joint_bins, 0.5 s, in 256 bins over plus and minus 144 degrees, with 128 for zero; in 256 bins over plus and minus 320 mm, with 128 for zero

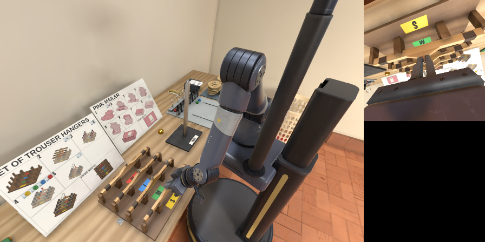R joints -96 53 104 -75 41 147, 158 423 112, 61 21 -77, -28 96 4, 11. Torso joints 544. Base. Camera -172 708 776, 55 -58 -60, -71 -71 4

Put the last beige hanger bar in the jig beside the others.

128 129 127 130 129 126 0 128 128 128 128
